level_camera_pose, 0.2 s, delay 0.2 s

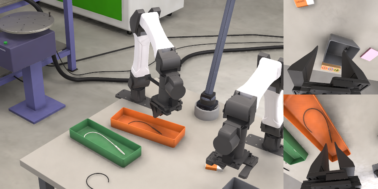R 71 975 1508, -2 100 1, 79 1 62, 23. L 301 941 1139, -2 100 -2, 83 1 -55, 75. Camera 1055, 1 51 86, 100 -1 0
R518744627498600501579501562023 L575735535498600498583501445075

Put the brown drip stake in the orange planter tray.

R518730628499600498579502562075
